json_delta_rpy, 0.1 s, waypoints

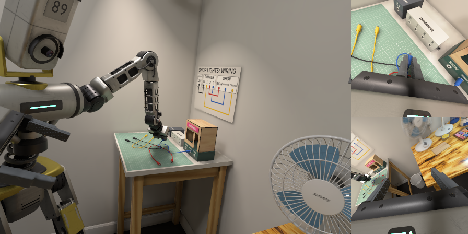R 370 -135 1090, 55 72 -43, 65 -69 -32, 110. L 180 640 877, -2 73 -68, 100 2 0, 10. Base. Camera 704 -347 1256, -41 88 -21, 89 44 9

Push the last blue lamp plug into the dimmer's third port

{"right": {"position": {"x": 0.1, "y": 0.0, "z": 0.0}}, "left": {"position": {"x": 18.3, "y": 31.6, "z": -7.4}, "rotation": {"roll": 0.2, "pitch": -0.3, "yaw": -26.4}, "grip": 0.00}, "base": {"forward": -0.7, "left": -0.1, "turn_left": 0.0}}
